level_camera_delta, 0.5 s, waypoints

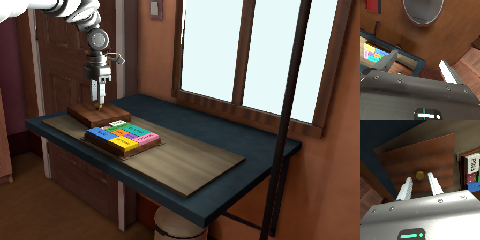R -275 325 1075, 0 100 0, 66 0 -75, 41. L -516 69 814, 0 100 0, -91 0 42, 110. Camera 407, 2 34 94, 100 -5 0

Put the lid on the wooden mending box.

R501521501500500499500 L500500500500500500500
